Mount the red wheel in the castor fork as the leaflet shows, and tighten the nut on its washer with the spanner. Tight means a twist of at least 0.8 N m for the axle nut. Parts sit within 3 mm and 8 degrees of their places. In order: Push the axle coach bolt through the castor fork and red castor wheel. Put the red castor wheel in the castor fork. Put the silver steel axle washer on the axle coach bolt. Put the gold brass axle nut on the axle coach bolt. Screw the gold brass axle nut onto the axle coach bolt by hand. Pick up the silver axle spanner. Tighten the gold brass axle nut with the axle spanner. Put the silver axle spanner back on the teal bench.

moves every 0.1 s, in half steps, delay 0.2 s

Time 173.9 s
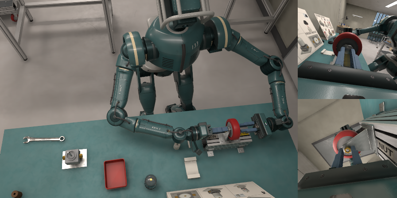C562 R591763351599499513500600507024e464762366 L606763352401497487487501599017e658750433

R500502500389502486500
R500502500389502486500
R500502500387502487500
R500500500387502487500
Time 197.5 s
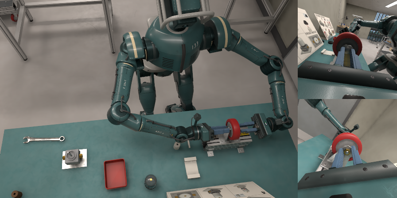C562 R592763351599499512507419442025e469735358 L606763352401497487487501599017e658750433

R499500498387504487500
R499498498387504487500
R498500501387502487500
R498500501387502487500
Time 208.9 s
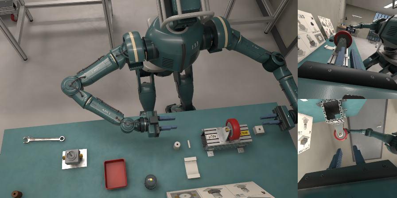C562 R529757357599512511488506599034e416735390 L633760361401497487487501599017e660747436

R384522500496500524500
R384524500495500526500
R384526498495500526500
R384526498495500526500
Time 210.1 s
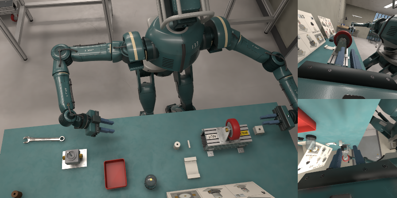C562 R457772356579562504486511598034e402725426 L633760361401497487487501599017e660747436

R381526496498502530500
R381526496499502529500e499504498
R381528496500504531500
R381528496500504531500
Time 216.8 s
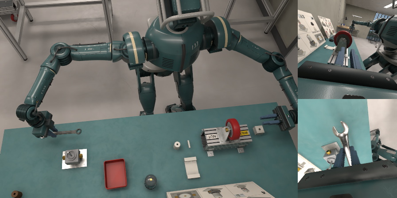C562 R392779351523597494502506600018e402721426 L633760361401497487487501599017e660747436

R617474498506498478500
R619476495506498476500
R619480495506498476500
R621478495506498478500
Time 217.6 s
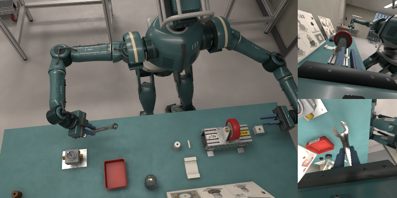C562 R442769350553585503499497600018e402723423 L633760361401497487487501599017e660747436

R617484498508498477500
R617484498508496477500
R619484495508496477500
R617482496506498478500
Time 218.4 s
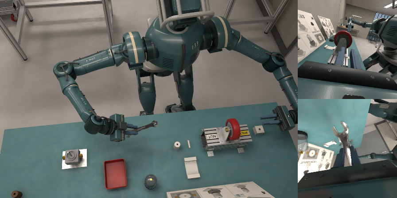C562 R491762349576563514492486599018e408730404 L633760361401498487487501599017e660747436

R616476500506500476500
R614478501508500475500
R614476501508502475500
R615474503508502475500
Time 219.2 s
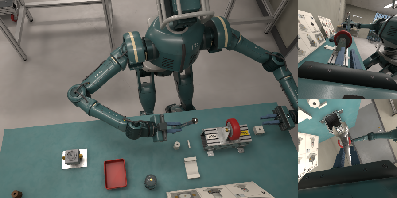C562 R539752350592533520487478597018e425739380 L633760361401498487487501599017e660747436

R610466510509506473500
R608470509508506475500
R599476505507504480500
R585484502506504484500
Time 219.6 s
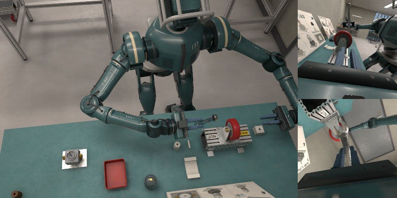C562 R563745353597513519485473595018e440746370 L633760361401498487487501599017e660747436

R564492500
R545498498501502496500
R524500496
hold
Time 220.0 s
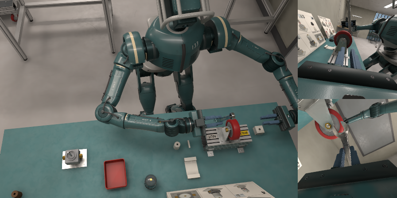C562 R581742354599501517484470594018e455750364 L633760361401497487487501599017e660747436

R499500498
hold
R500498500498500499500
R503498497493502498500
R507498496489502497500
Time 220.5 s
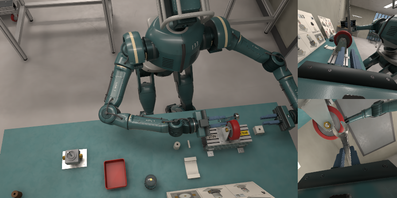C562 R584742354599501517484471594018e458751363 L633760361401497487487501599017e660747436

R511494495481504497500
R517494495476506496500
R522492496474506497500
R524496496478504495500
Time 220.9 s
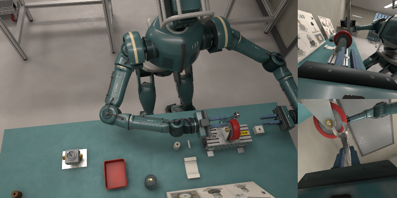C562 R585741353599500515485479597018e459751363 L633760361401497487487501599017e660747436

R520502497487502497500
R518506497
R510504499
R504502501
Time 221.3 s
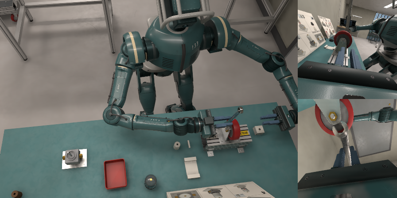C562 R590740352599499512488494599018e463751362 L633760361401497487487501599017e660747436

hold
hold
R500502500
R500504500498500501500
R499506498
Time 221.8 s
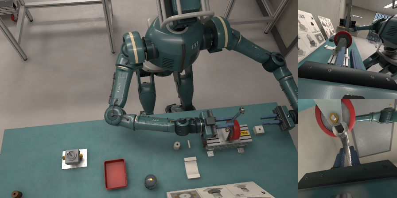C562 R591741352599500512488494599018e464751362 L633760361401497487487501599017e660747436

R499508498
R499510498
R501508498
R501508498
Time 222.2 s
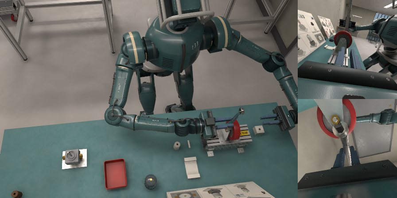C562 R591743352599500512488495599018e464752362 L633760361401497487487501599017e660747436

R499506498
R499506498
R499506498
R499508498
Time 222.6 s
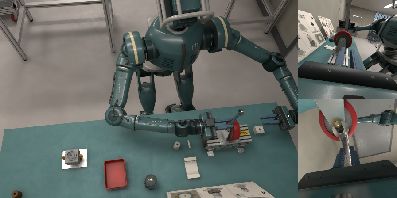C562 R591744352599500512488495599018e464754363 L633760361401497487487501599017e660747436

R499508498
R501510498
R501510498
R499510498
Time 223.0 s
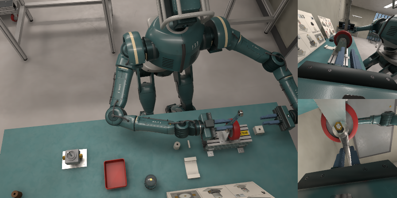C562 R591746351599500512488495599018e464755363 L633760361401497487487501599017e660747436

hold
hold
hold
R501504496509502504500
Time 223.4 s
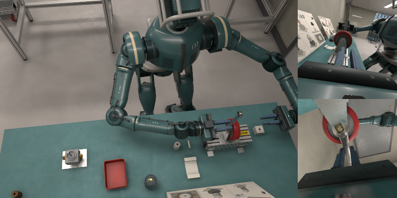C562 R591747351599499512488495599018e465757364 L633760361401497487487501599017e660747436

R501504489519502503500
R502504485528500503500
R502506483532500504500
R502506483535500505500
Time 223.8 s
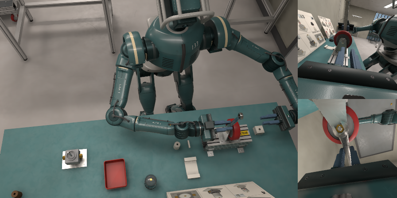C562 R591747350599500511489489599018e465756363 L633760361401497487487501599017e660747436

R502508483535500505500
R502508483535500505500
R502510483534500503500
R502510483534500503500
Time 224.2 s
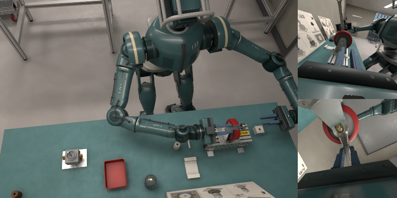C562 R592748346599500511489466594018e466755363 L633760361401497487487501599017e660747436

R500510485530502504500
R501508489522502505500
R500508492517502502500
R500506494513502503500
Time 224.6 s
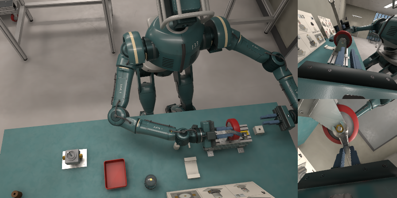C562 R592749344599500512490449585018e467754362 L633760361401497487487501599017e660747436

R500508494513502503500
R500508494513502503500
hold
R500506494511500503500
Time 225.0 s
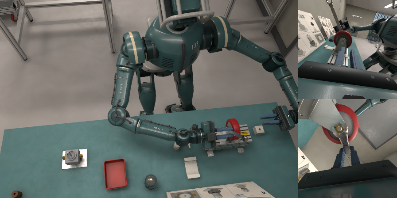C562 R592749343599500512490445583018e467754362 L633760361401497487487501599017e660747436

hold
R498508494511502501500
hold
hold
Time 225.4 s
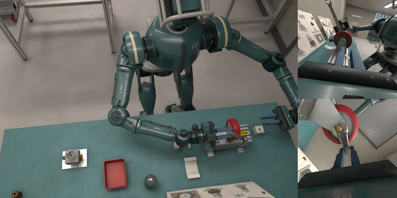C562 R592750343599500512490443581018e468754362 L633760361401497487487501599017e660747436

R500508494511500503500
hold
hold
hold
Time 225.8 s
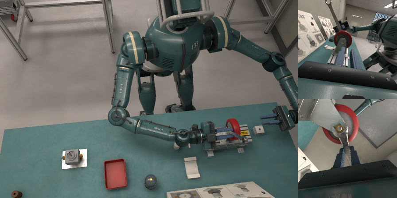C562 R592750343599499512490442581018e468754362 L633760361401497487487501599017e660747436

R499504502494502502500
R499500511479502499500e494504502
R500498515471500499500e494502502
R500496516469500500500e494500502
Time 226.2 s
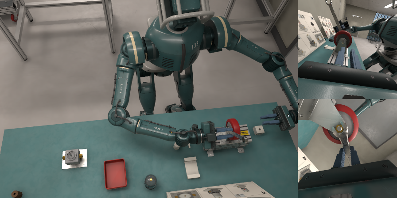C562 R592749343599499511490445583018e467754362 L633760361401497487487501599017e660747436

R499492511477500500500
R499486504
R499478498
R495474497
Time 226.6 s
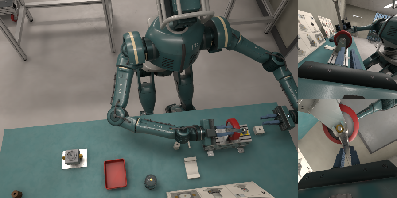C562 R592748345599501511490460591018e466754363 L633760361401497487487501599017e660747436

R481482497498500501500
R460496496499498502500
R433508497496498507500
R413518500493496512500
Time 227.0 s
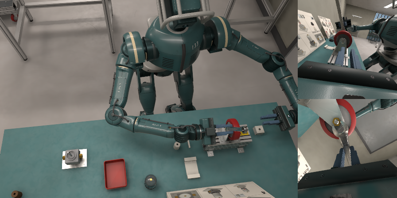C562 R589744345599502511490461591018e465751362 L633760361401497487487501599017e660747436

R397522503490496515500
R391526502490494517500
R388528501490494517500
R386528501490492517500
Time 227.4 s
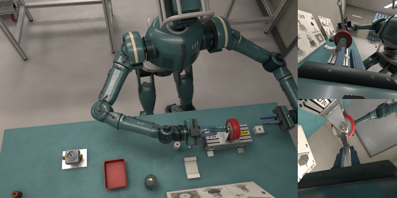C562 R570748345599511513492465593018e450748365 L633760361401497487487501599017e660747436

R387528503491492519500
R385526504491494519500
R385526504491494519500
R385524504491494521500
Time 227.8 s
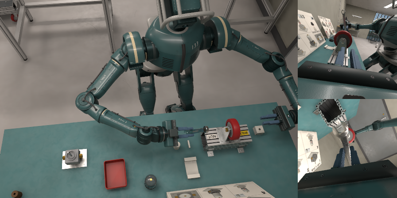C562 R547754345596525516492470595018e432743374 L633760361401497487487501599017e660747436

R385522504492494523500
R386522506492496523500
R384522506492496523500
R384520506492496523500
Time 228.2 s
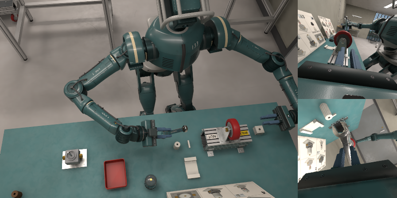C562 R523759345590540517492475597018e419737385 L633760361401497487487501599017e660747436

R381518505492498525500
R388518507492500523500
R429510504495500514500
R473504501
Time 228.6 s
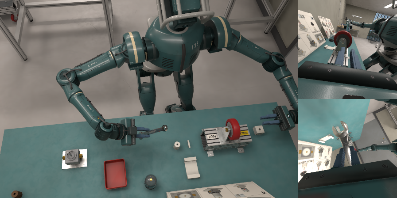C562 R499763347582555516495480598018e411732398 L633760361401497487487501599017e660747436

R498502499501498502500
hold
hold
R453506502496500509500
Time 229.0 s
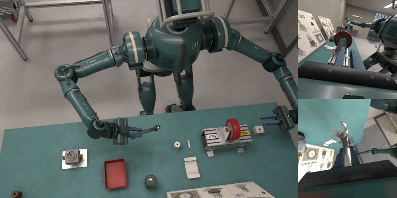C562 R492764347579559515495481598018e408730402 L633760361401497487487501599017e660747436

R406512504493500520500
R378514508492502525500
R380516509493502527500
R382516507493502527500
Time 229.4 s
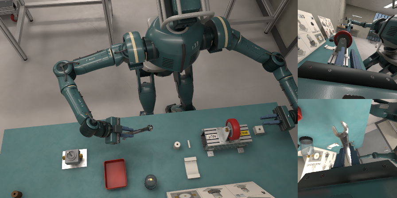C562 R480766348574566513497484599018e407729406 L633760361401497487487501599017e660747436

R382514507493500527500
R380514507492500525500
R380516507493502527500
R380516507493502527500
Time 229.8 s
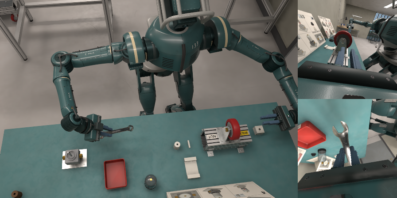C562 R455769349560580508500490599018e404725416 L633760361401497487487501599017e660747436

R382516507492502525500e495494528
R382516507492502525500
R382518507494500524500
R384520508495500526500
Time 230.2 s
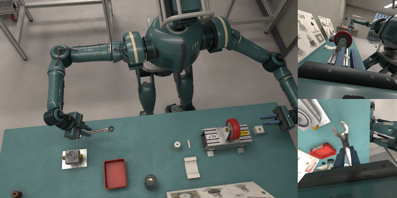C562 R430772350544590502503496600018e402722423 L633760361401497487487501599017e660747436

R384522506494500524500
R384524506496500524500
R383526504498500523500
R385532504498500523500
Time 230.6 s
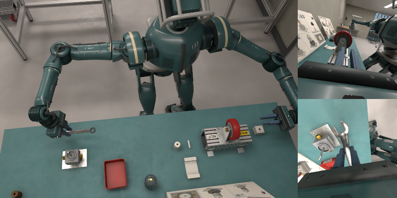C562 R405777351528596499503501600018e402721426 L633760361401497487487501599017e660747436

R387536503499498521500
R389540505501498520500
R393544504501498520500
R405544502503498518500
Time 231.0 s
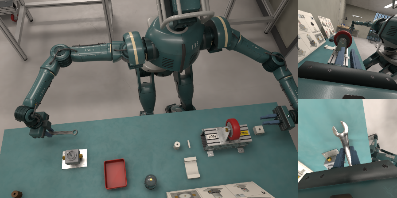C562 R381783352513599498502502600018e402721423 L633760361401497487487501599017e660747436

R422542502502496514500
R444538500501498510500
R465530499
R485518498501500504500
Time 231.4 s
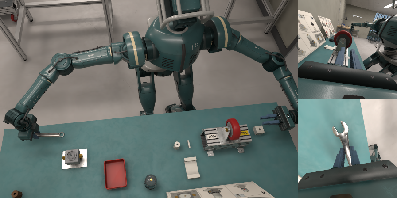C562 R362792353502600500499500600018e404726415 L633760361401498487487501599017e660747436

hold
hold
hold
R499502498
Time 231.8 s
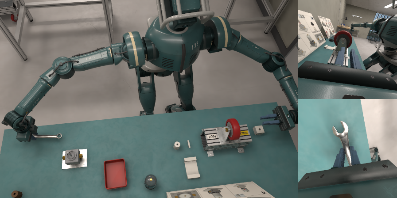C562 R359795353499600501499499600018e405728411 L633760361401497487487501599017e660747436

R499508498
R502512499
R502512499
R500510500
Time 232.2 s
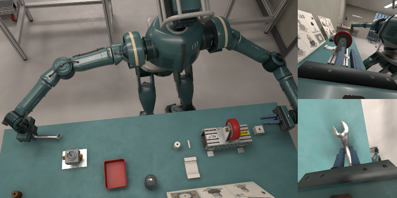C562 R359797353499600500500500600018e405728411 L633760361401497487487501599017e660747436

R500510500
R502510499
R502510499
R500510500
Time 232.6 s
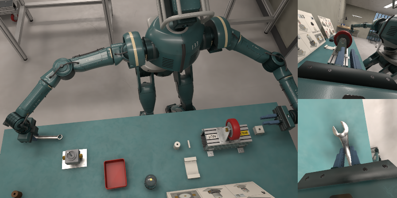C562 R359799353499600500500500600018e405729410 L633760361401497487487501599017e660747436

R500510500
R500508500
R500508500
R500508500
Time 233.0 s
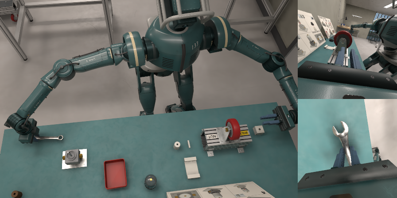C562 R359801353499600500499500600018e405730409 L633760361401497487487501599017e660747436

R500508500
R500508500
R500508500
R500510500
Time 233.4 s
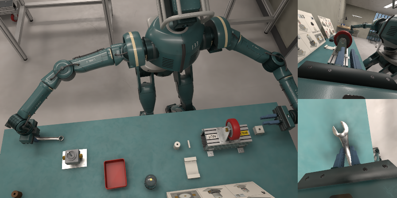C562 R359803353499600500500500600018e406730409 L633760361401497487487501599017e660747436

R500510500500500500516
R500500500
hold
hold
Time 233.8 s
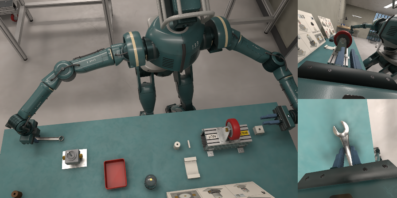C562 R359804352499600500499500600025e406731408 L633760361401497487487501599017e660747436

hold
hold
hold
R500484500
R500468500
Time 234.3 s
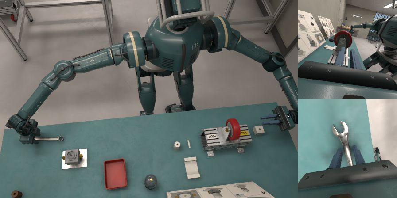C562 R359804353499600500499500600034e406731408 L633760361401497487487501599017e660747436

R501446502
R499432502
R499420504
R500416506
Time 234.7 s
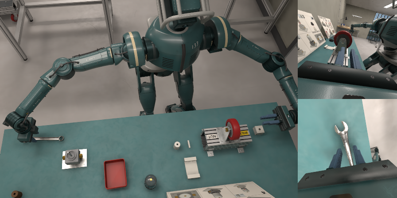C562 R359796353499600500499500600034e405729410 L633760361401497487487501599017e660747436

R500422506
R501434504
R501452504
R501466502
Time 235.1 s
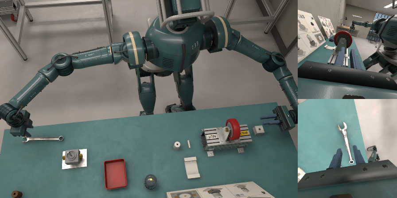C562 R359779354499600500499500600034e404725414 L633760361401497487487501599017e660747436

R501482502
hold
hold
hold
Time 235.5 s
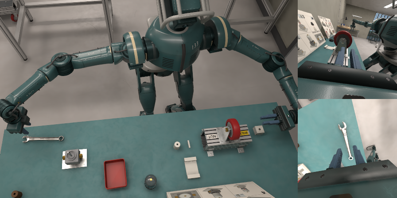C562 R359773354499600500499500600034e404725414 L633760361401497487487501599017e660747436

hold
hold
hold
hold
